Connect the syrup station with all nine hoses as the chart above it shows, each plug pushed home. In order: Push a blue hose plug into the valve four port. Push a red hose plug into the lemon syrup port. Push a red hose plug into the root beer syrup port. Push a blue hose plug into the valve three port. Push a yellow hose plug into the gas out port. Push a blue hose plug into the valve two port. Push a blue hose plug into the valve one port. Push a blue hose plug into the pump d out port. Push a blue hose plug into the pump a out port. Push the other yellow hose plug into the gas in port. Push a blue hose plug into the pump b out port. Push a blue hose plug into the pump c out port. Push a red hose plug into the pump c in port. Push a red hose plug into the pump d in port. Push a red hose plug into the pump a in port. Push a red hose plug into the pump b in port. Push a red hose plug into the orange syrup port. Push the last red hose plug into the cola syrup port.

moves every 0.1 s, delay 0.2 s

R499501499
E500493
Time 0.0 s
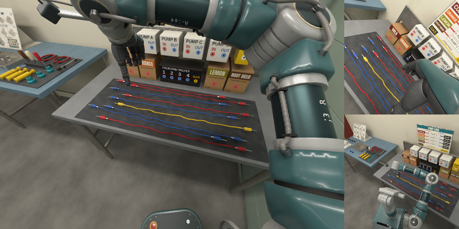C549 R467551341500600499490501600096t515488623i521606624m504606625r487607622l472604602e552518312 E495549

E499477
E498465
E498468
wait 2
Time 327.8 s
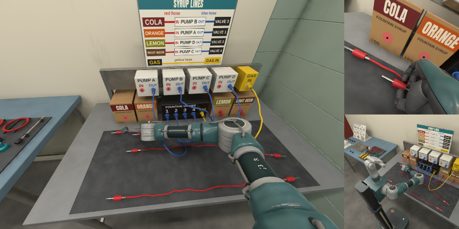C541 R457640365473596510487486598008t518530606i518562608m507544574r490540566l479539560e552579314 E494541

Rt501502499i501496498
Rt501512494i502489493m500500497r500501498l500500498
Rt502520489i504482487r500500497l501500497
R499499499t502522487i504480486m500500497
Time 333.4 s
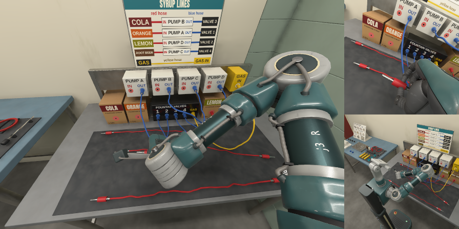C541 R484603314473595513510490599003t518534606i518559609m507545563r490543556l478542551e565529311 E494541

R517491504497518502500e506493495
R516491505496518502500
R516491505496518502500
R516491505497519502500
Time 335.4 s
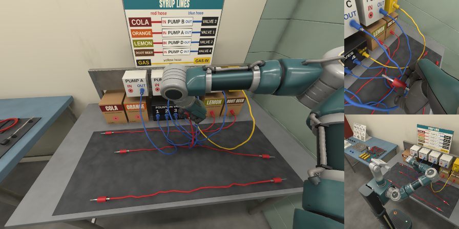C541 R519584347480596522597516518003t518534606i518559609m507545563r490543556l478542551e579525303 E494541

R500500543500504500500
R498501538501502500500
R496502530
R497501521e487500505
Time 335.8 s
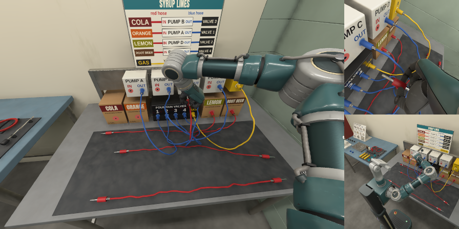C541 R520583365481596522598517509003t518534606i518559609m507545563r490543556l478542551e572528308 E494541

R498501511
hold
hold
hold
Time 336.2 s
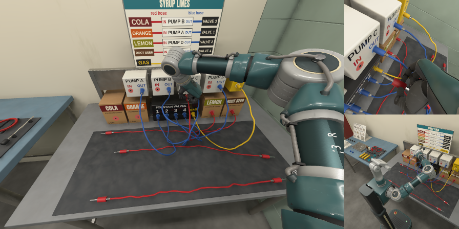C541 R519583371481596522598517509003t518534606i518559609m507545563r490543556l478542551e569528309 E494541

hold
hold
R498500498
hold
hold
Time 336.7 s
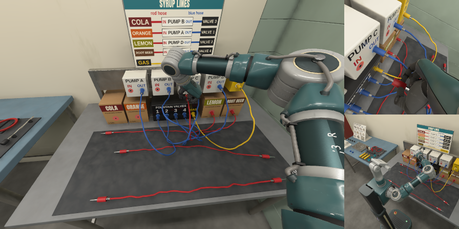C541 R519584371481596523598517509003t518534606i518559609m507545563r490543556l478542551e569528309 E494541

hold
R497502514498498500500
R496503527496497499500
R496503530496498499500
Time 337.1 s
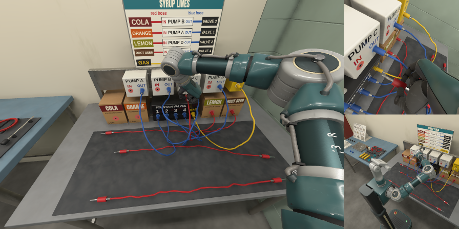C541 R519583372481596522598517509003t518534606i518559609m507545563r490543556l478542551e567528310 E494541

R497501524
R499500513
hold
R499500499
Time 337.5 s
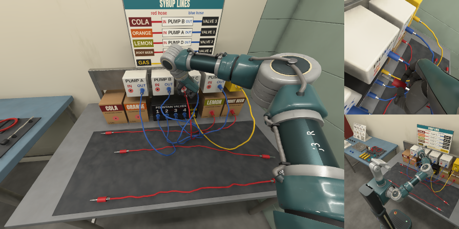C541 R518584383481597517598517511003t518534606i518559609m507545563r490543556l478542551e560531313 E494541

hold
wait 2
R499500500
R499500502
R499500503
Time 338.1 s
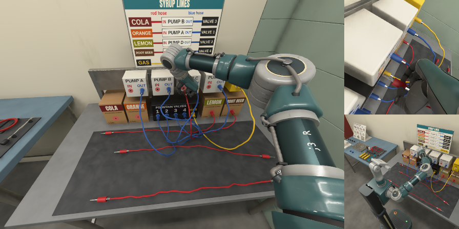C541 R518584384481597518598517511003t518534606i518559609m507545563r490543556l478542551e560531313 E494541

R499500503
R499500503
R499500504
R499500505
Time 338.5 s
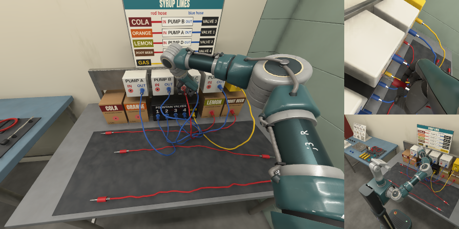C541 R518584385481597518598517511003t518534606i518559609m507545563r490543556l478542551e558531313 E494541

R498501505
R498500505
R499500504
R499500498
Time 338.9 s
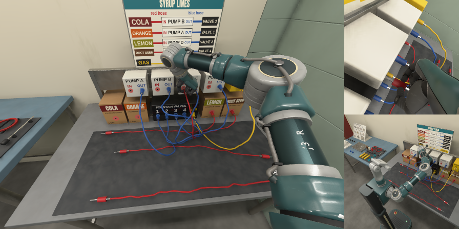C541 R517584388481597517598517511003t518534606i518559609m507545563r490543556l478542551e556532314 E494541

hold
hold
hold
hold
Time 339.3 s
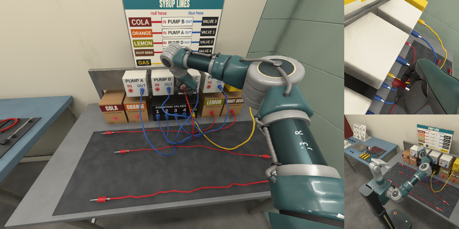C541 R517584387481597518598517511003t518534606i518559609m507545563r490543556l478542551e556532314 E494541

hold
R499500500
R499500501
R498500503
R498500506
R498500509
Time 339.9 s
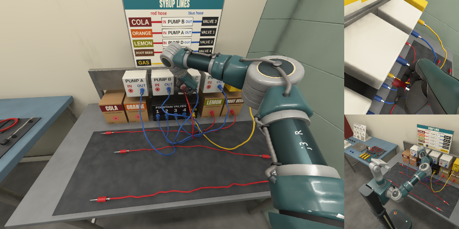C541 R517584388481597518598517511003t518534606i518559609m507545563r490543556l478542551e556532314 E494541

R497501510
R497500510
R497500512
R497501514
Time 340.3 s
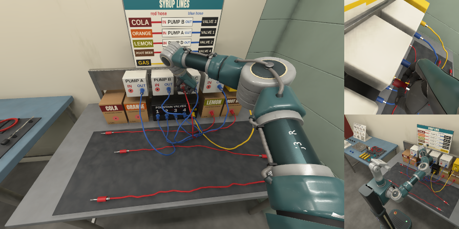C541 R517584391481597517598517511003t516534606i518559609m507545563r490543556l478542551e552533315 E494541

R497501514
R498500508500499500500
R498500506
hold
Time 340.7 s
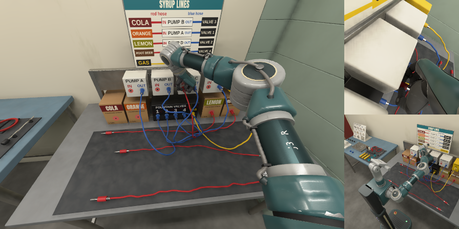C541 R516584394481597517598517511003t515534606i518560609m507545563r490543556l478542551e549535316 E494541

hold
R498500503
R499500499
R499500496
R499499494
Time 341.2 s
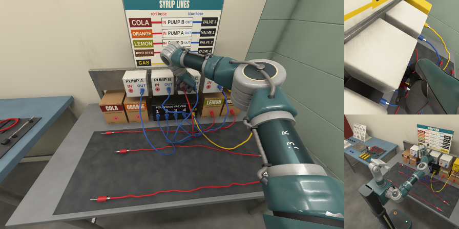C541 R517584393481597518598517511003t517534606i518559609m507545563r490543556l478542551e551534315 E494541

R499499494
hold
hold
hold
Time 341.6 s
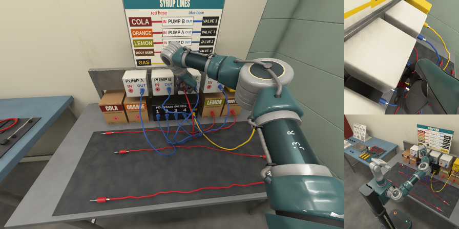C541 R517584392481597518598517511003t518533606i518559609m507545563r490543556l478542551e553533314 E494541

R499499498500500500500 B500500500
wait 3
R499500499
hold
Rt501524484
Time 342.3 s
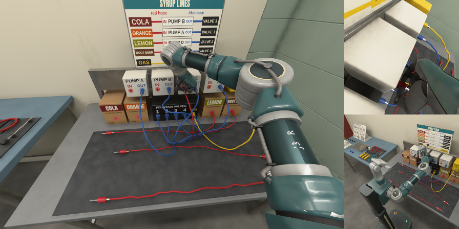C541 R517584392481597518598517511003t518533606i518559609m507545563r490543556l478542551e553534315 E494541

hold
Rt501517490i504482489
R499500498t501505497i501494497
Rt501499500i501500500
Rt501498500i500501500
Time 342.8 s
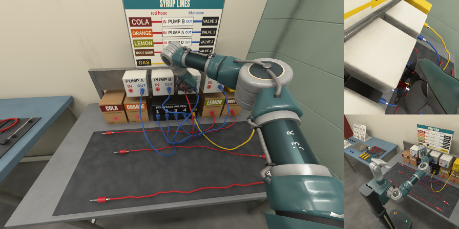C541 R517584392481597518598517511003t517533606i518559609m507545563r490543556l478542551e553534315 E494541

Rt500497500i500501499
Rt500497500i499501499
Rt499494500i499507499m500499502r500499502l500499501
Rt499493500i499510499m500499506r500499504l500498504
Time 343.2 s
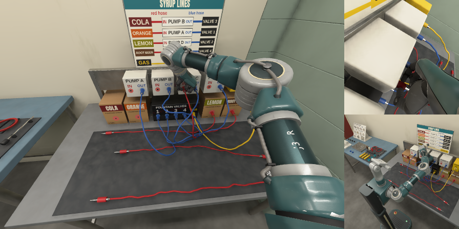C541 R517584392481597518598517511007t518531607i518562609m507545563r490543556l478542551e553534315 E494541

Rt499496500i499507499m500498507l501497504
Ri500502499m500499507r500499506l501499505
R500499497m499500506
R501493491r500499505l500500503
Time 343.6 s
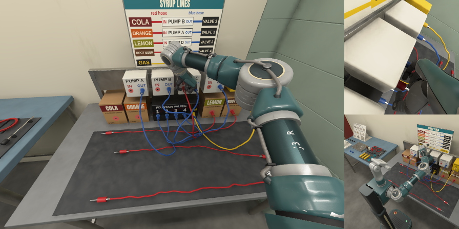C541 R517584392481597518598517511017t517524607i517570608m507543569r490541560l478539554e553534315 E494541

R503486483r500500502
R504483474r500500502l500500502
R504485467r500500501
R503490460e527488489
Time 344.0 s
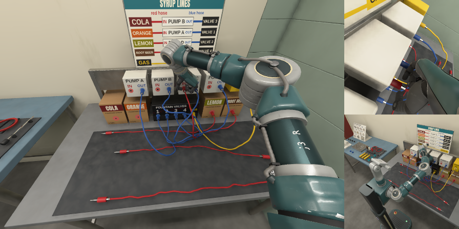C541 R518580387481597518598517511017t517525607i517569608m506543574r490540565l478539558e559530313 E494541

R502495454e527487487
R502497451e525482484
R502498451e520476482
R502497451e517474481
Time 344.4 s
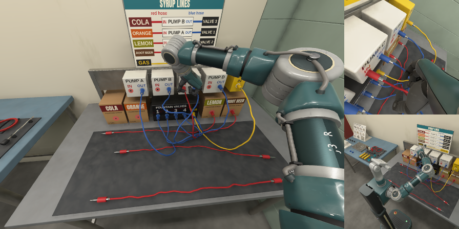C541 R520576370481596518598517512016t517525607i517569608m506543574r490540566l478539559e570524307 E494541

R502498453e514474480
R502499461e511482484
R501499471e509491490
R500500484e505497495
